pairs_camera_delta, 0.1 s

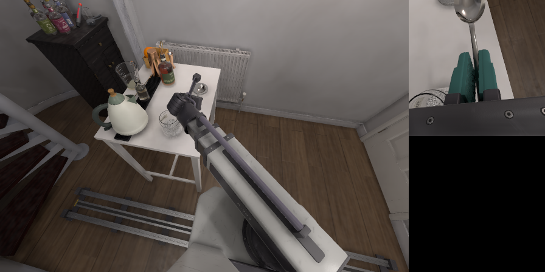R -42 -162 700, 24 -30 92, 95 27 -17, 9. Base. Camera 1610, 0 -53 -85

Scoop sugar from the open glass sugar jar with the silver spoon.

position x=+0 y=-15 z=-24 grip=-9
